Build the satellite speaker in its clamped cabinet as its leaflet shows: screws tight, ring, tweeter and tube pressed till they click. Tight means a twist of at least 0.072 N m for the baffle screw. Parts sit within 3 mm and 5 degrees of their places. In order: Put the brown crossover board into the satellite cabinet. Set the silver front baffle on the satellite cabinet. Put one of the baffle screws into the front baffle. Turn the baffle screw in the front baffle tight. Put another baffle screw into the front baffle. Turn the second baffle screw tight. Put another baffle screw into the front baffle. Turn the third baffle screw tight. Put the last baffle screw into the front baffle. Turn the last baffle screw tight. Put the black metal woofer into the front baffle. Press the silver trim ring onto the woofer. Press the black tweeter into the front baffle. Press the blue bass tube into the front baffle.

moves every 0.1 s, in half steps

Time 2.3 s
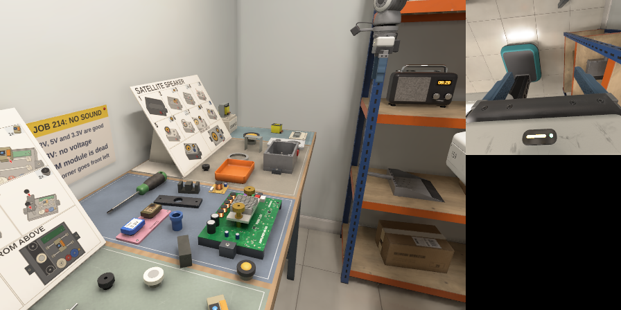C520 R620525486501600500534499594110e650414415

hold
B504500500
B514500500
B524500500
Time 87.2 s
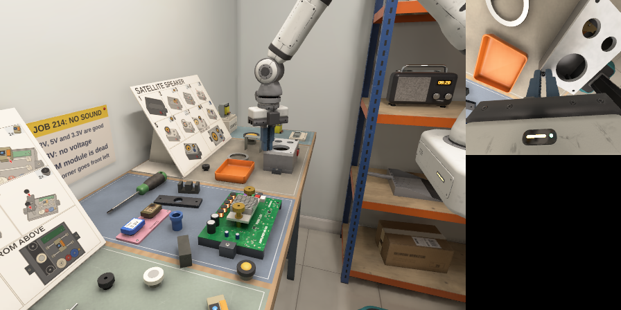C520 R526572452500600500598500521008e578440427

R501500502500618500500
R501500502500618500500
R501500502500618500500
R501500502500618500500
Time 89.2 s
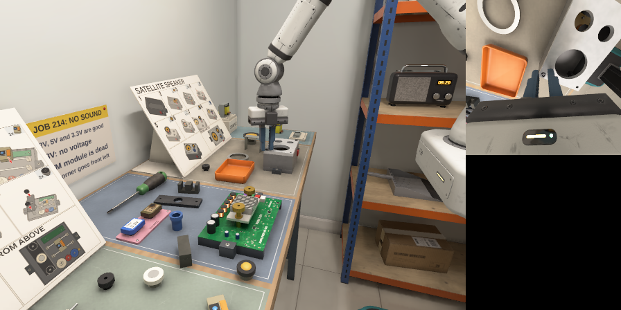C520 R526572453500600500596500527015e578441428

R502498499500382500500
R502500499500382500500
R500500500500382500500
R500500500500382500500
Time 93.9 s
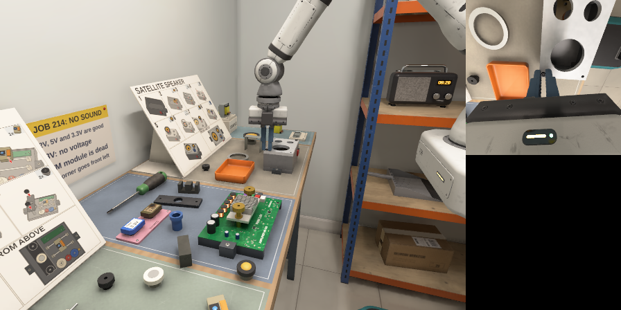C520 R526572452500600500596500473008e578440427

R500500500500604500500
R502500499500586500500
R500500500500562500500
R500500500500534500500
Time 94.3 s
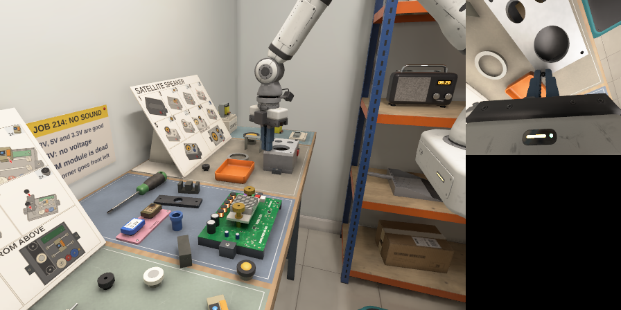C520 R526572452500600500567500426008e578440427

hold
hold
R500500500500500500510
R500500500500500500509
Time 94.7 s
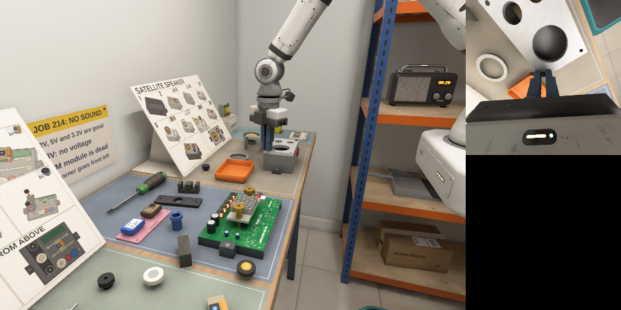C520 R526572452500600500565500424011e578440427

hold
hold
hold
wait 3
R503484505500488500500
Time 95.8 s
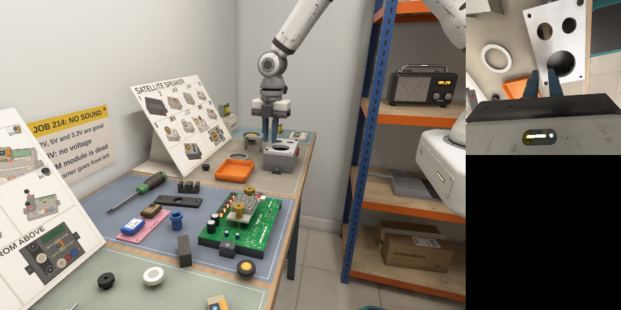C520 R530568462500600500593500463017e582439430

R528500573500400500500
R530500572500396500500
R530500574500396500500
R529500575500396500500
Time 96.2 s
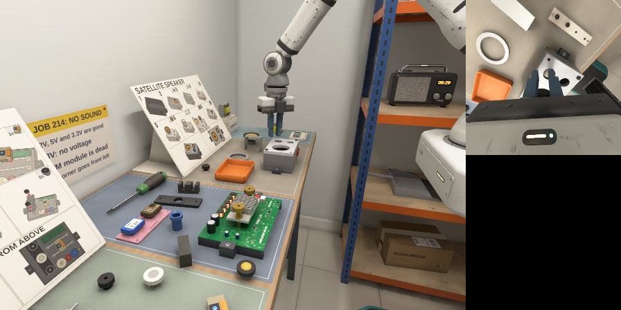C520 R536568478500600499592500538017e585440439

R528500573503396501500
R530506572503396501500
R529512570502398499500
R522530556500404500500
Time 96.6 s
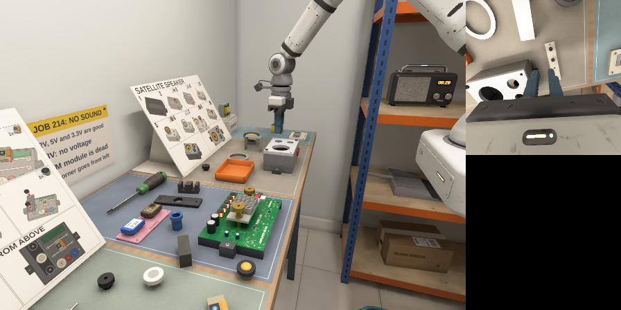C520 R542570493500600500540500592017e588444448

R514548540500416500500
R508550521502448499500
R503540507502480499500
R500522500
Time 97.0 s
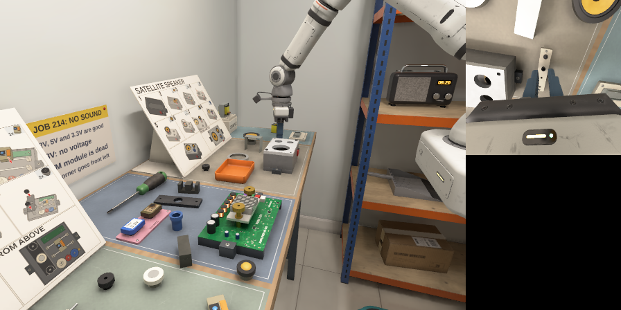C520 R543580497500600500509500600017e586450454

R500506500501500502500
hold
R502500499500500500500
hold
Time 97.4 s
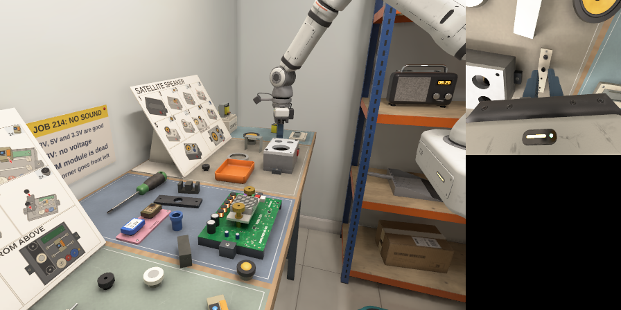C520 R543581497500600500509500600017e586451454

R500506500
R500512500
R500518500
R500518500
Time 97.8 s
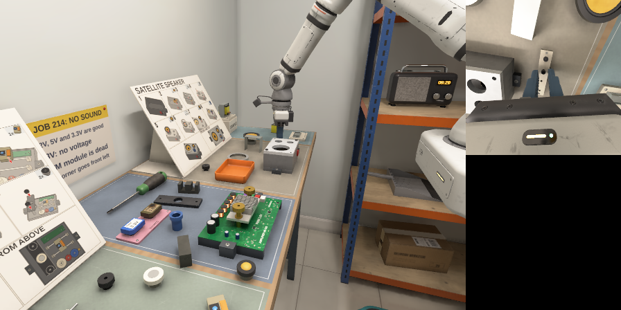C520 R543584497500600500509500600017e585452455

R500514500
R500508500500500500484
hold
hold
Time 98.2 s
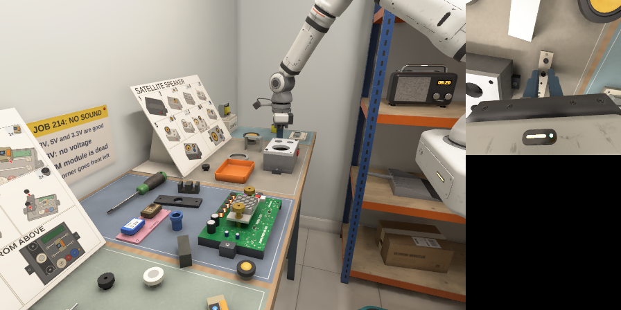C520 R543585497500600500509500600011e585454455

hold
hold
hold
hold
hold
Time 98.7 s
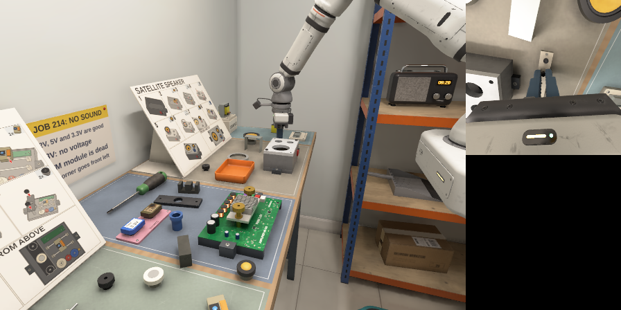C520 R543585497500600500509500600008e585454455

R502480499500496500500
R502460499500484500500
R502454499500456500500
R500458500500426500500
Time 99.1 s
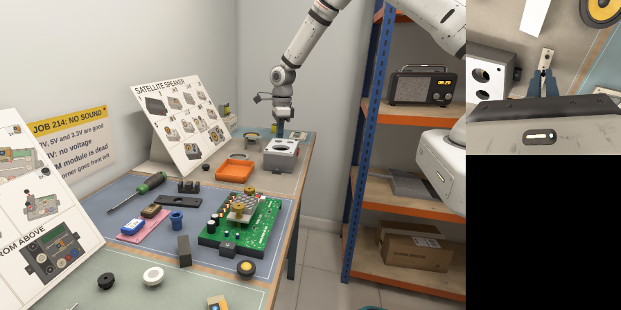C520 R543578497500600500493500600008e587450453

R498462496500408500500
R497462493500402500500
R496464486500400500500
R493468481500398500500
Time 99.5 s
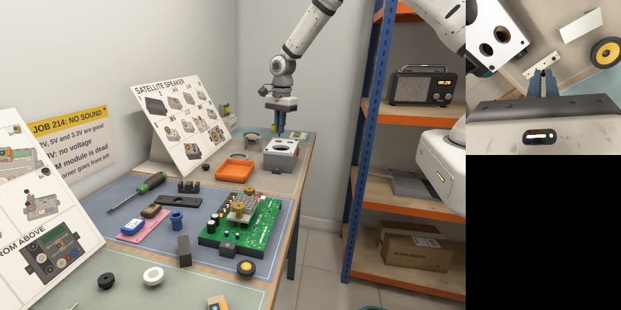C520 R543570495500600500429500570008e589445450

R491474476500398500500
R488480470500398500500
R487488468500400500500
R486492467498400501500
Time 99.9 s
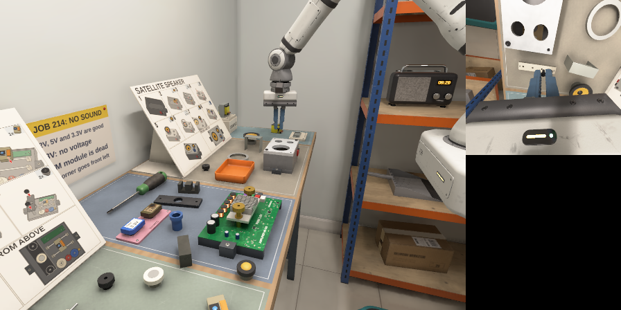C520 R540566489501600500400501501008e589441445

R486496467498406501500
R487500468501418502500
R489504472501442502500
R491504476500466500500
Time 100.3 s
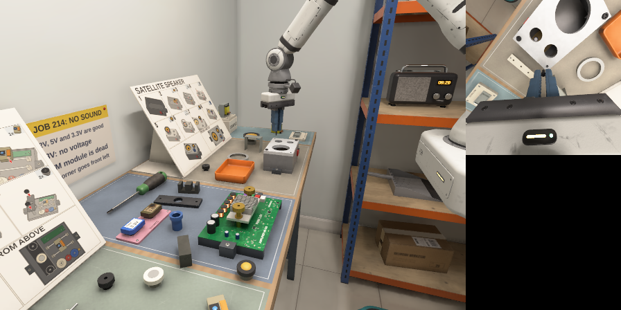C520 R538566483500600500417500445008e588440442

R494504487498484501500
R497502495
R502500499500500500500
hold
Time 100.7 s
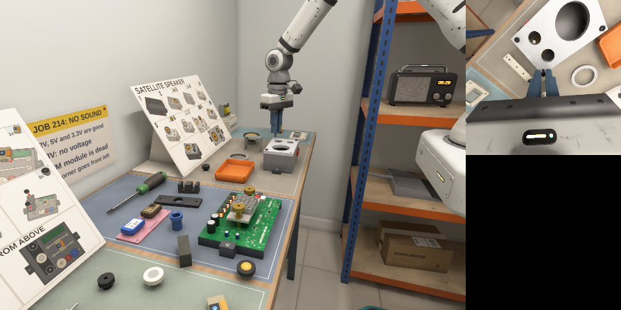C520 R537567481500600500421500439008e587440441

hold
hold
R498502501
R499504503
R499506503
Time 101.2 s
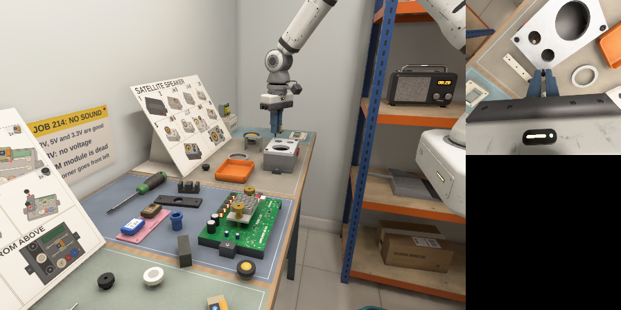C520 R537567481500600500421500439008e587440441

R499506503
R501506502
R500508500
R500510500
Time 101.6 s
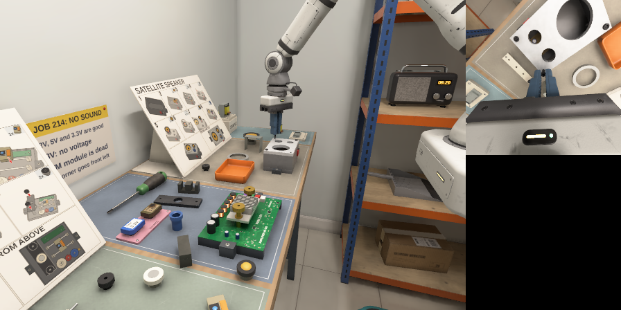C520 R537569481500600500421500439008e586441442

R500510500
R500510500
R500510500
R500510500
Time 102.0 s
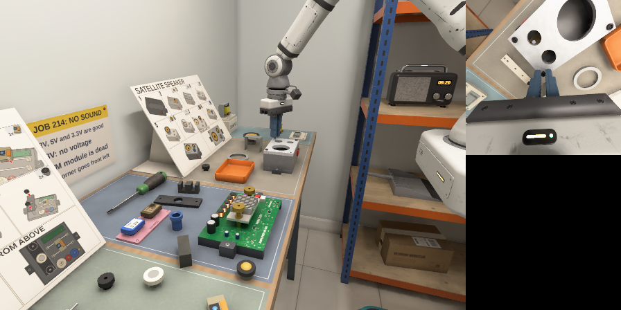C520 R537571481500600500421500439008e585443443

R500508500
R502506499
hold
hold
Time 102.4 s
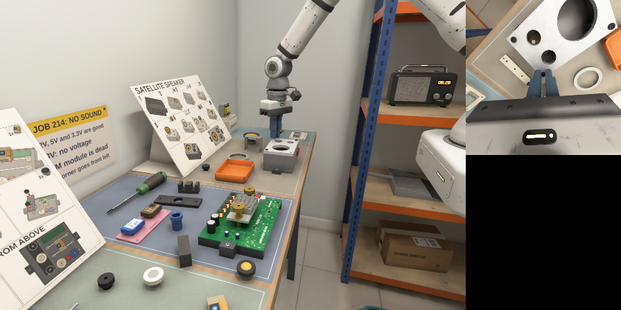C520 R536572481500600500421500439008e585443443

R502504499500524500500
R502504499499552498500
R502504499499584498500
R502504499499608498500
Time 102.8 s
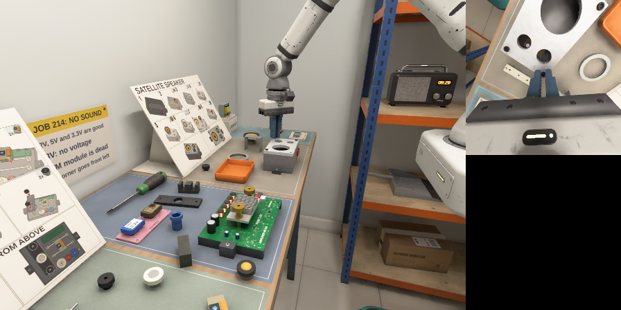C520 R536572481500600500408500462008e585443443

R502504499500618500500
R502504499500618500500
R502504499499618498500
R502504499497620499500
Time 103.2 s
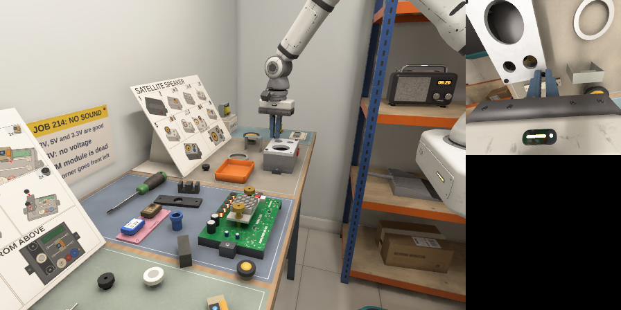C520 R536572481500600501417499555008e585443443

R502504499497620499500
R502504499499620498500
R502502499499620498500
R502502499499620498500
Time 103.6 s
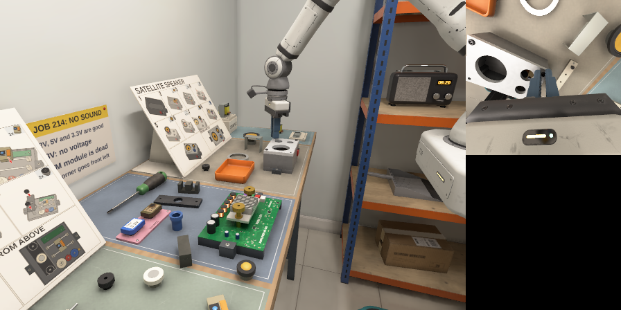C520 R536572481500600500491500600008e585443443

R502502499499620498500
R502502499500620500500
R502502499498620501500
R502502499498618501500
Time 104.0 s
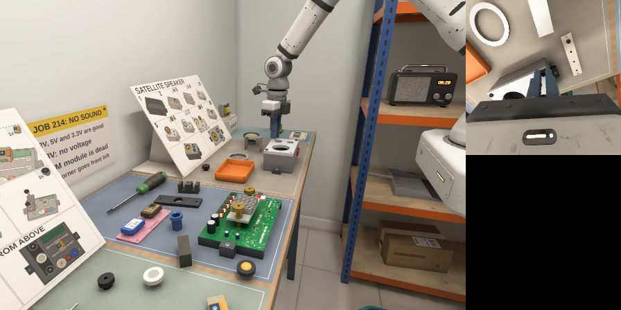C520 R536572481500600501564500577008e585443443

R502502499499618498500
R502502499499618498500
R502502499500618500500
R502502499500620500500
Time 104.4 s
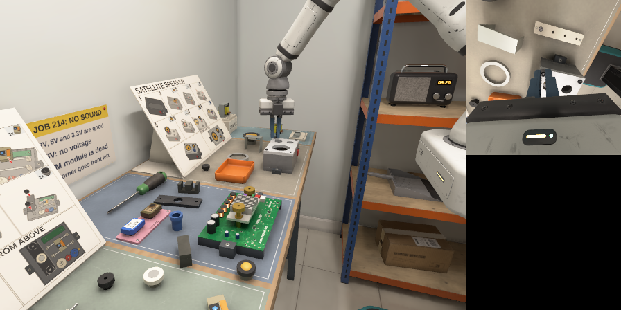C520 R536572481500600501599500488008e585443443

R500500500498620501500
R500500500498618501500
R500500500499618498500
R500500500499618498500
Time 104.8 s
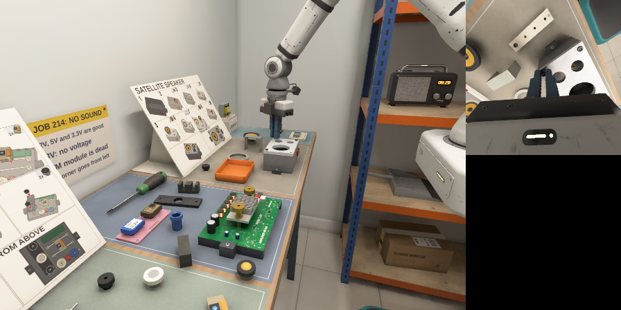C520 R536572481500600500553500415008e585443443

R500500500500618500500
R500500500500614500500
R500500500500594500500
R500500500500564500510
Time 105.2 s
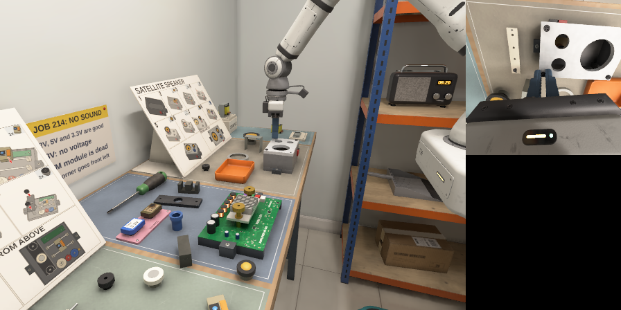C520 R536572481500600500474500403008e585443443

R500500500500512500508
R500500500500462500500
R500500500500420500500
R500500500500394500500
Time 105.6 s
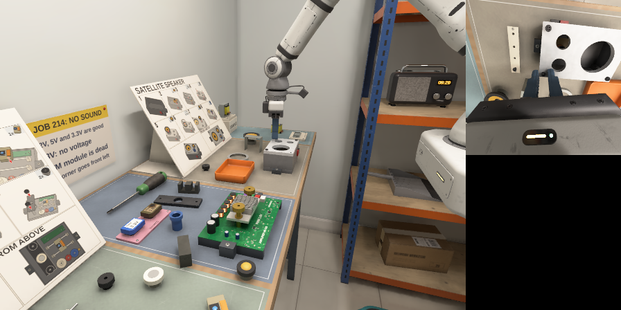C520 R536572481500600500484500401016e585443443

R500500500501382502500
R500498500501380502500
R500498500500382500500
R500500500500382500500
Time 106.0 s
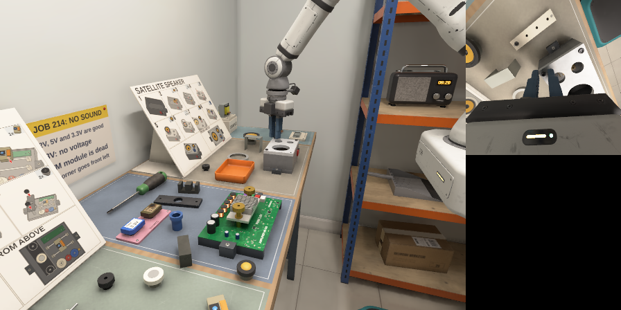C520 R536572481500600500574500432016e585443443

R500500500500382500500
R502500499500382500500
R502500499500382500500
R500500500500382500500
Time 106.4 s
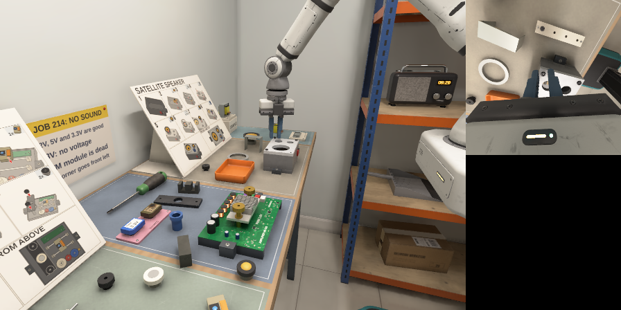C520 R537572481500600500599500514016e585443443

R500500500500380500500
R500498500500380500500
R500498500500382500500
R500500500500382500500
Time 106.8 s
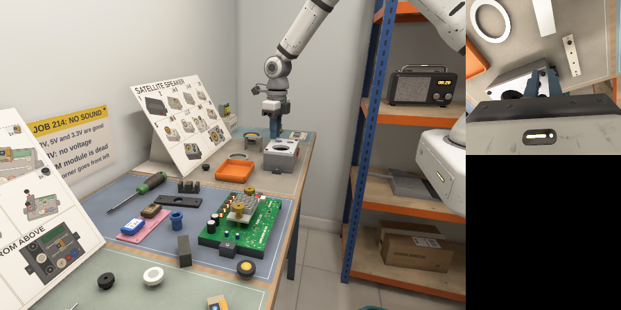C520 R536572481500600500551500586016e585443443

R500500500500382500500
R500500500501382502500
R500500500501382502500
R502500499500382500500
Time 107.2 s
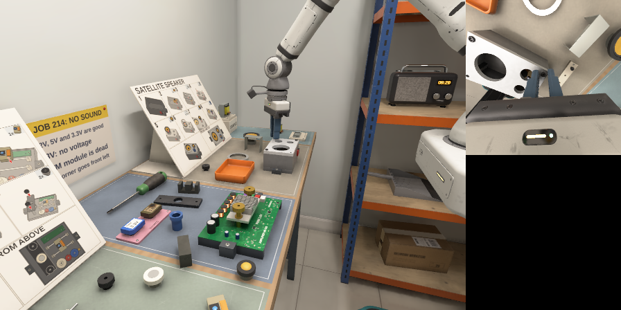C520 R536572481500600500476500597016e585443443

R500500500500380500500
R500500500500380500500
R500498500500382500500
R500498500500382500500
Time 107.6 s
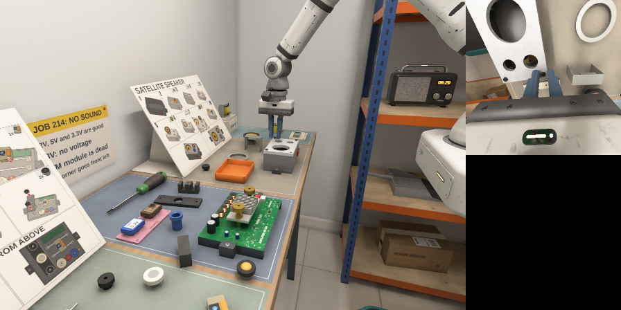C520 R536572481500600500405500531016e585443443

R500500500501382502500
R500500500501386502500
R502500499500406500500
R500500500500432500491
